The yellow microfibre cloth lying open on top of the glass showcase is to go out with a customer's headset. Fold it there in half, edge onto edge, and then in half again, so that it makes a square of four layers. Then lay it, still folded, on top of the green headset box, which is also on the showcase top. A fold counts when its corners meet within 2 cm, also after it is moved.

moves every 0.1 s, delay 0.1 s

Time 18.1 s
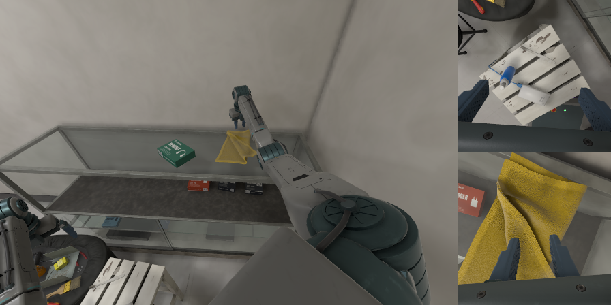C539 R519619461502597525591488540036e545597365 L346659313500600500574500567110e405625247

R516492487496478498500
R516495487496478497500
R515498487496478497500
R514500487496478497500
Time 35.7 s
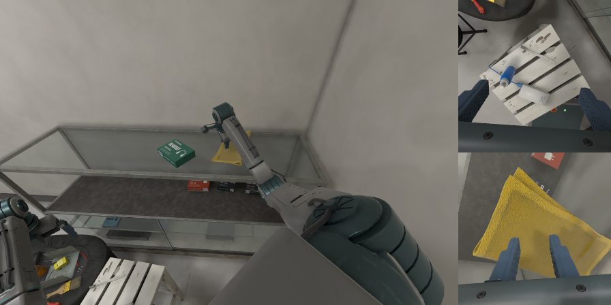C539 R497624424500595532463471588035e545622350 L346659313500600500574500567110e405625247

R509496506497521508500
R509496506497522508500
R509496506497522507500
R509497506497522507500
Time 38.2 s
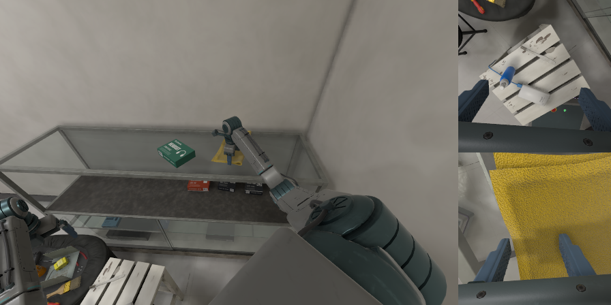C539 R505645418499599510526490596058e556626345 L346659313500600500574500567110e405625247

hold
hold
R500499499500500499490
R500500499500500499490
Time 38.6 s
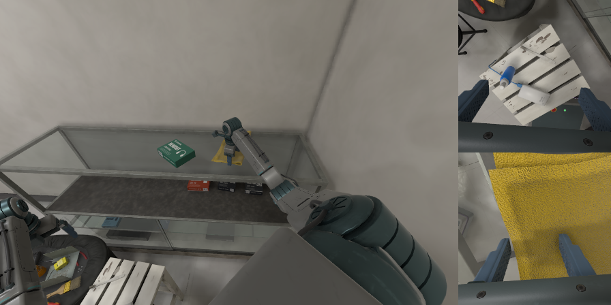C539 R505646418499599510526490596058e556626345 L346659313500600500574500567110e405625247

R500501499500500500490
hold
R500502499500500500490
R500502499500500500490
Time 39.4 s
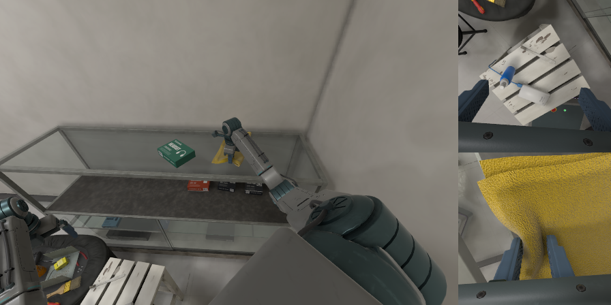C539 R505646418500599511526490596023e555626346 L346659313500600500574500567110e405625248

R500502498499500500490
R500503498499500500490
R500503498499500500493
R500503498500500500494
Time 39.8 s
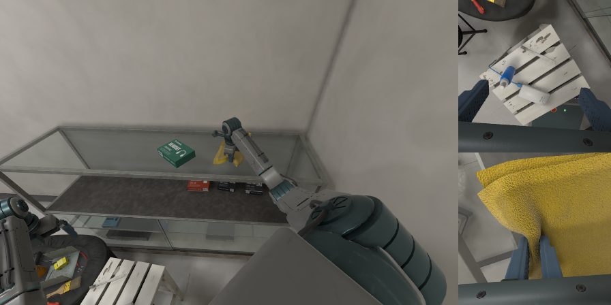C539 R505646418500599511526490596011e555626346 L346659313500600500574500567110e405625248

R500503498499500500495
R500503498499500500495
R500503499499500500495
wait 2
R497499490499500501500
R496494483500500502500
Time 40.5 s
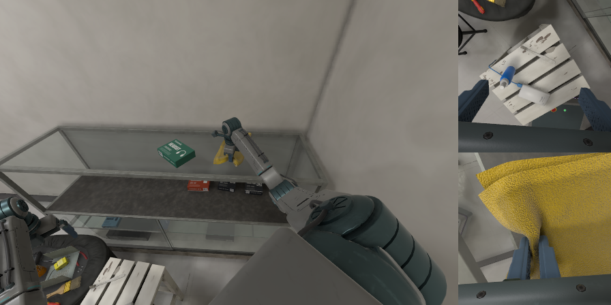C539 R505646418500599511527489596009e555626346 L346659313500600500574500567110e405625248

R496484485500500503500
R499474495500499505500
R503466509500499506500
R507462521499500506500
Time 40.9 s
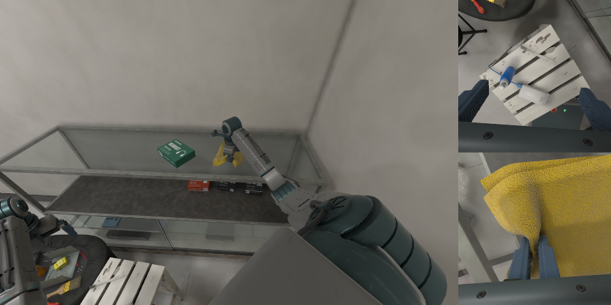C539 R504642414497599511527490596009e557626345 L346659313500600500574500567110e405625247

R509462530499500505500
R510464534499500504500
R510468536498499504500
R510471536498499503500
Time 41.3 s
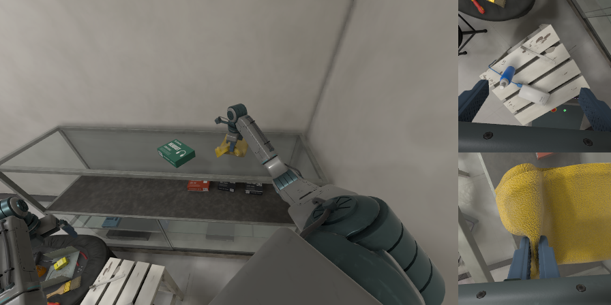C539 R506630423491599510527493596009e558618352 L346659313500600500574500567110e405625247

R509476532498500502500
R507482525498500501500
R504489515
hold
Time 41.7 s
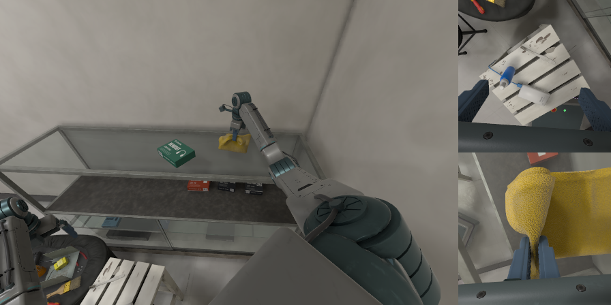C539 R509622435488599507527496596009e553609359 L346659313500600500574500567110e405625247

hold
hold
hold
R503500507498500500500
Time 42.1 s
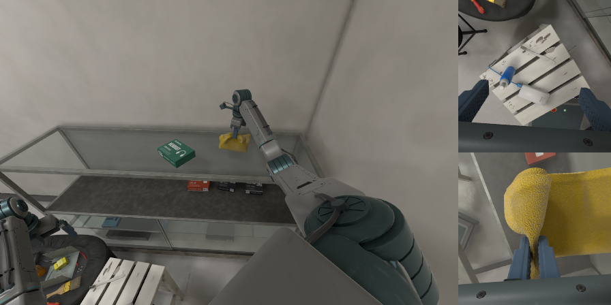C539 R509621437488599507526497596009e552607360 L346659313500600500574500567110e405625247

R506503517496500499500
R510507530494500499500
R512511537492500498500
R512513539493500498500
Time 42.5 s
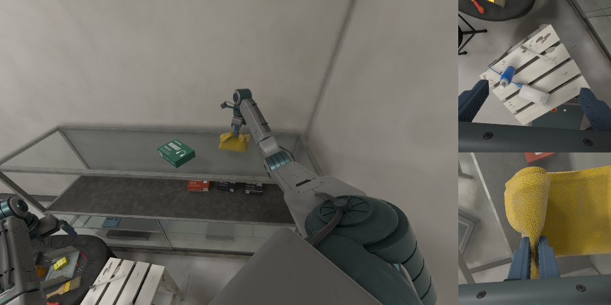C539 R511622442488599503526500596009e548603363 L346659313500600500574500567110e405625247

R512514536494500498500
R511517533500499498500
R512522532507499499500
R511526528512499499500
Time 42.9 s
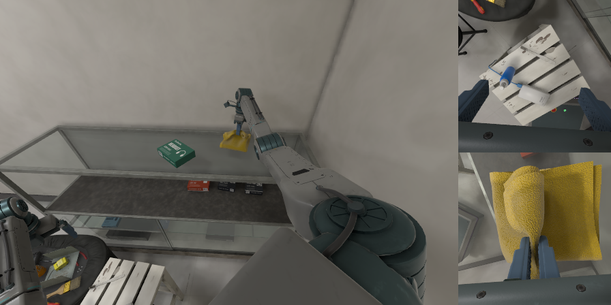C539 R515628455490599495526507596009e538587369 L346659313500600500574500567110e405625247

R509526521512500500500
R506520513509500500500
R503511506
hold
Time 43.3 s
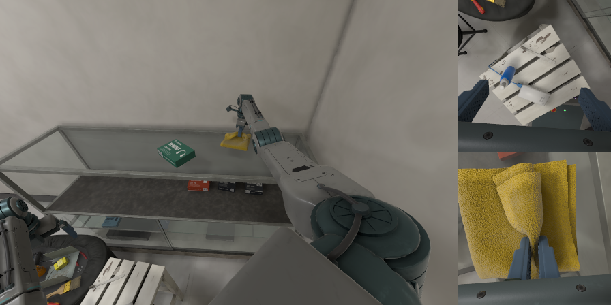C539 R518637464491599507526496597009e537584370 L346659313500600500574500567110e405625247

hold
hold
R500498497502500500500
R500498497
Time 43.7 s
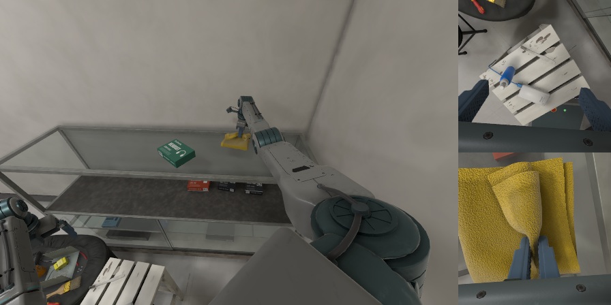C539 R518638465491599508526494596009e537584370 L346659313500600500574500567110e405625247

hold
hold
hold
hold
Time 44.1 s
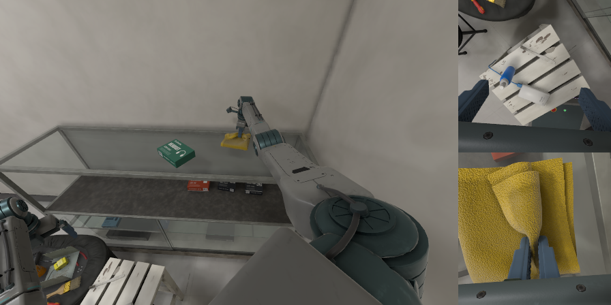C539 R518638465490599509526493596009e538586370 L346659313500600500574500567110e405625247

hold
R500498496
hold
R500498496
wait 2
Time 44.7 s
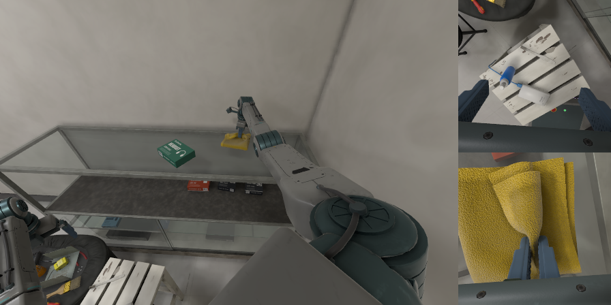C539 R518638465490599509526493596009e538587369 L346659313500600500574500567110e405625247

R500497497
hold
R500497497500500500540
R500498497500500500540
R500498498500500500540
R500498498500500500540
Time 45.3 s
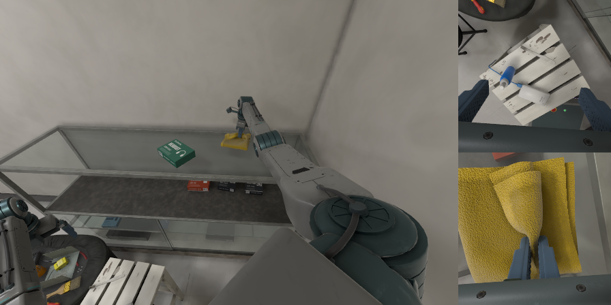C539 R518638464490599509526494596009e538586369 L346659313500600500574500567110e405625247

R500497497501500500540
R500498497501500499523
hold
hold
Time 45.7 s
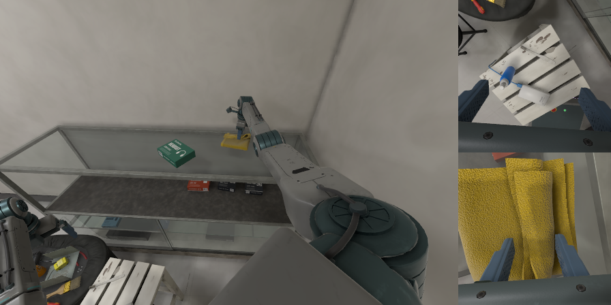C539 R518638465491599509526493596050e538587369 L346659313500600500574500567110e405625247

hold
hold
hold
R499499497501501497520
R499500497502501493500
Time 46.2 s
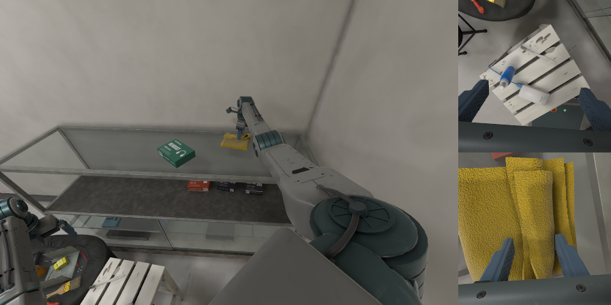C539 R518638465492599510526493596050e538587369 L346659313500600500574500567110e405625247

R497504498504502490500
R497507498506502489500
R497511499508502491500
R498513498509501494500
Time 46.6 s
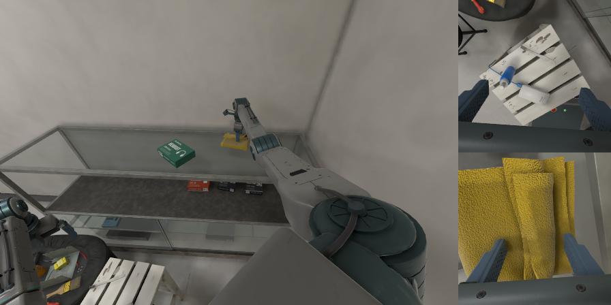C539 R517641465503599515527484595070e535591367 L346659313500600500574500567110e405625247

R498510494508500497500
R497507489506500499500
R496507485
R496507483
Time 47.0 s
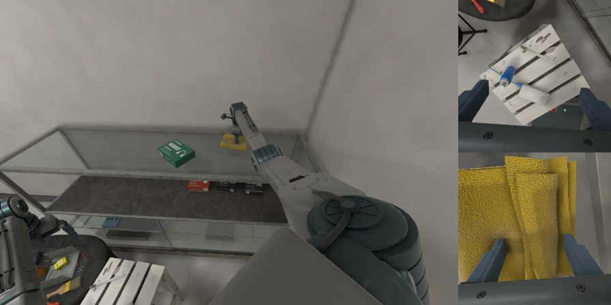C539 R516642464506597523526477594069e537599365 L346659313500600500574500567110e405625248

R496507485
R497507487
R498507491
hold
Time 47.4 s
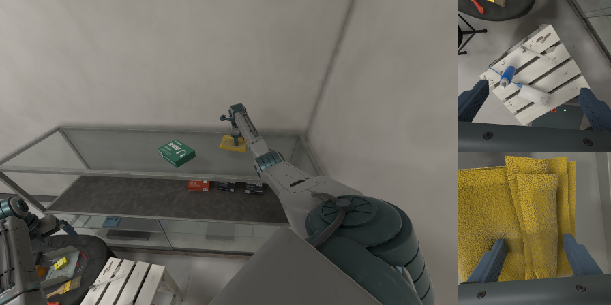C539 R515642459506597523526476593069e541605362 L346659313500600500574500567110e405625248

hold
hold
R500504498497499502500
R499500498493499504500
R499497498489499508500
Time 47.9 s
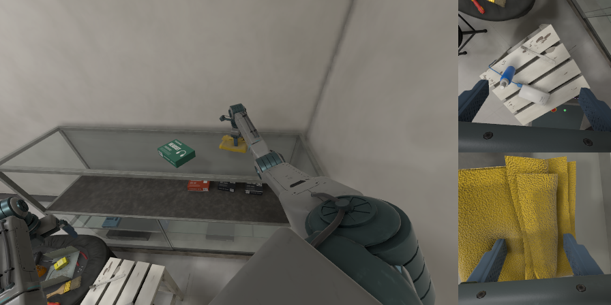C539 R515642459505597522526477594069e541605362 L346659313500600500574500567110e405625248

R499494498487499512500
R499493498488499517500
R499494497490498519500
R499496495493498518500
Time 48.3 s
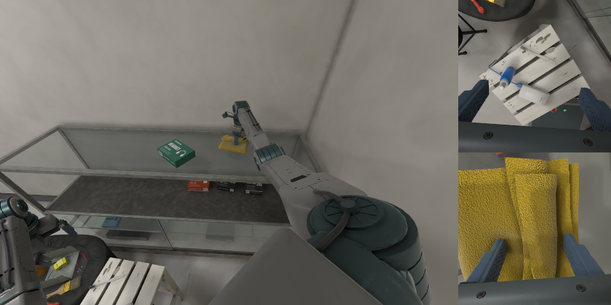C539 R514641458493599508527494596070e540597365 L346659313500600500574500567110e405625247

R498498492494498516500
R498499488496499511500
R496498485
R496498484499500502500
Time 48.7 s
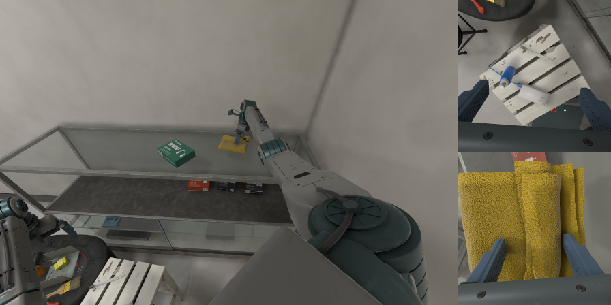C539 R514641457474597500525506597070e544594367 L346659313500600500574500567110e405625247

R496498485499500500500
hold
hold
hold
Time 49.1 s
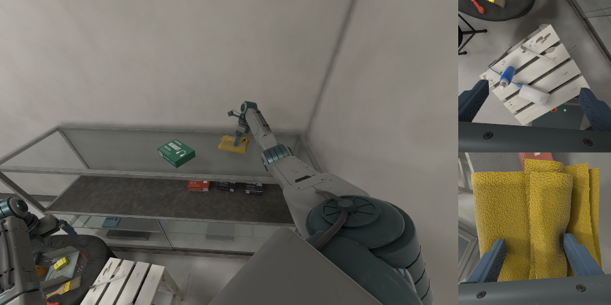C539 R512641453473596499525508597070e547599365 L346659313500600500574500567110e405625247

hold
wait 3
R500497498
hold
R501498499
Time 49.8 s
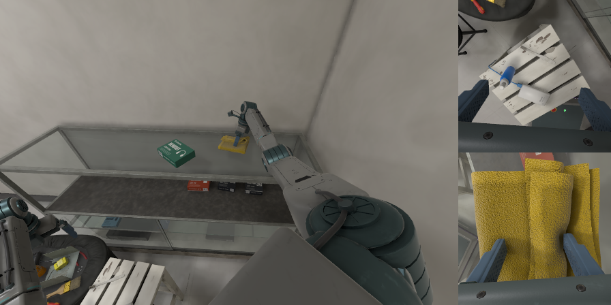C539 R512641452473596499525508597070e547599365 L346659313500600500574500567110e405625247

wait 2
R500498498
hold
R500496499503501497500
R500494501507502494500
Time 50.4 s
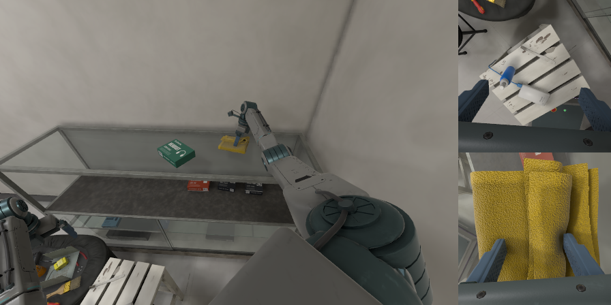C539 R513641453473596499525508597070e547599365 L346659313500600500574500567110e405625247

R500492503511502490500
R500490504514503487500
R499489503517503486500
R497490501518503486500
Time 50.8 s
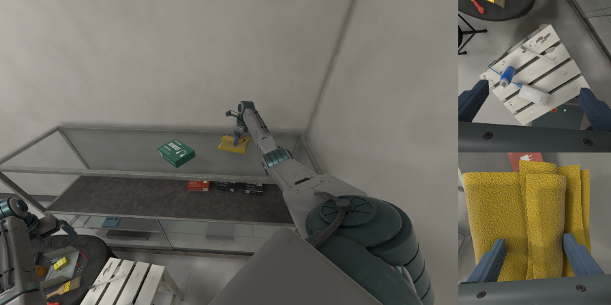C539 R513639454482598509527496596070e547603363 L346659313500600500574500567110e405625247

R497491500519503486500
R497491500519503487500
R497491499520502488500
R497492498520502488500
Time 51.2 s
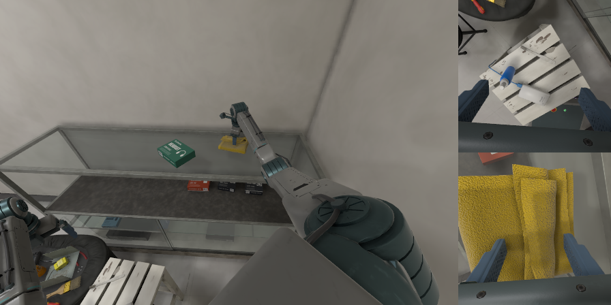C539 R512637455499595530528471592070e547611358 L346659313500600500574500567110e405625247

R497493497521501489500
R497493497520501489500
R498494497518501491500
R499495497514501493500
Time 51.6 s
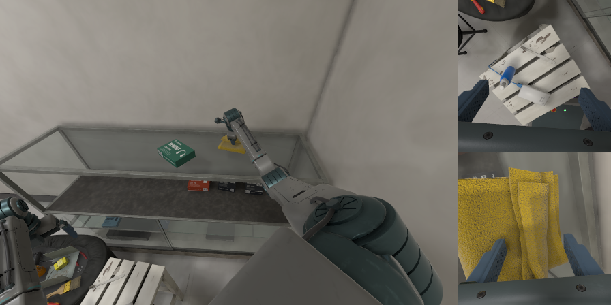C539 R511635455511585552524447581070e547619352 L346659313500600500574500567110e405625247

R499497497
R499497498504500498500
hold
hold
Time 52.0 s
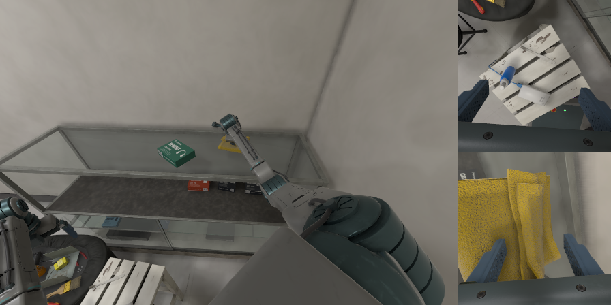C539 R510634454517577562521436574070e547623349 L346659313500600500574500567110e405625247

hold
R501500501503500499500
R502500504505500499500
R503501508507500498500
R504499512508500498500
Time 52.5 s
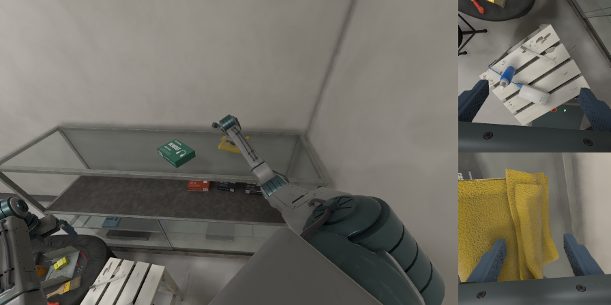C539 R510634455517575564520434572070e547624348 L346659313500600500574500567110e405625247

R504498513507500498500
R504495514506500498500
R504492511
R503488509
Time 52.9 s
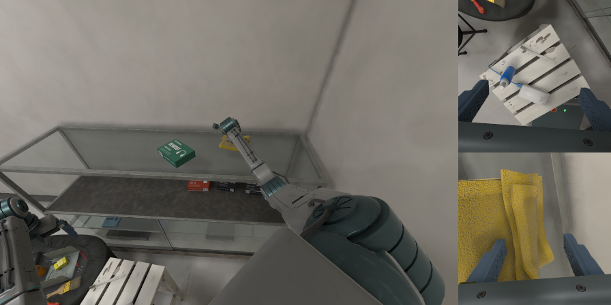C539 R512634460519569570518428566070e547624348 L346659313500600500574500567110e405625247

R502487505
R501489503
R501492501
hold
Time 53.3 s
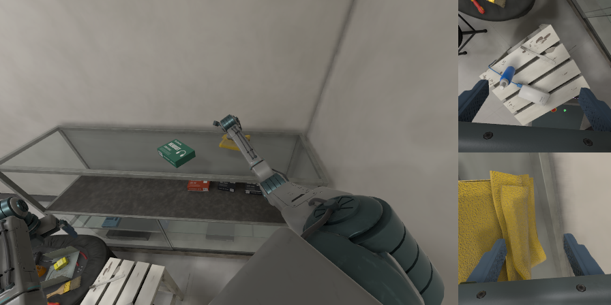C539 R513631463519568570518427566070e546622350 L346659313500600500574500567110e405625247

hold
hold
R498501495495500502480
R496503492489500503500
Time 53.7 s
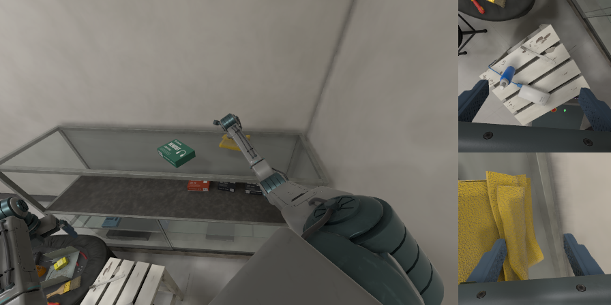C539 R513631463519569570518428567070e546622350 L346659313500600500574500567110e405625247

R495506491483500505500
R494508491479500506500
R494510494478500506500
R494512497477500506500
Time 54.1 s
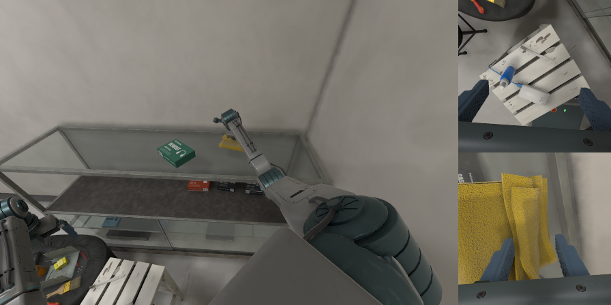C539 R511634461515584553522445580050e543616355 L346659313500600500574500567110e405625247

R495512501479500506500
R497511503481500505500
R499507504488499504500
R501503505
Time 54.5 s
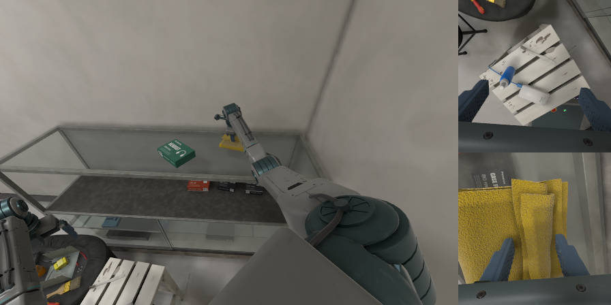C539 R510638462510593535525464590050e538608359 L346659313500600500574500567110e405625247

R502500505
R503497506500500500500
R503494506499500500500
R502492506498500500500
